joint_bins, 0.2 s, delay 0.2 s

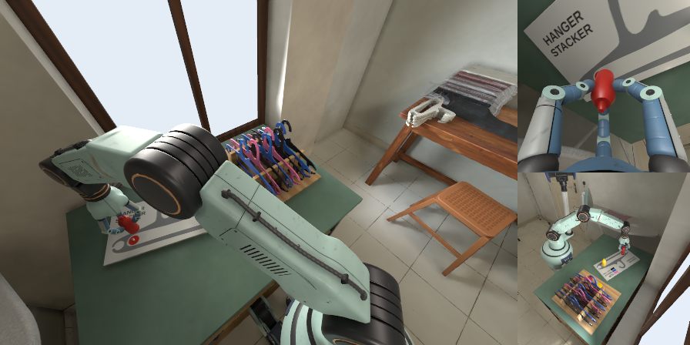R joints -31 41 64 -3 64 -162, 518 335 112, -1 6 -100, -97 -24 -1, 30, tips 0 -23 146, 20 11 146, -20 11 146. Torso joints 182. Base. Camera 40 163 668, 52 -40 -75, -61 -80 0

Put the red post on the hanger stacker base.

127 130 128 127 127 128 28 128 128 128 128 128 128 128 128 128 128 128 128 128
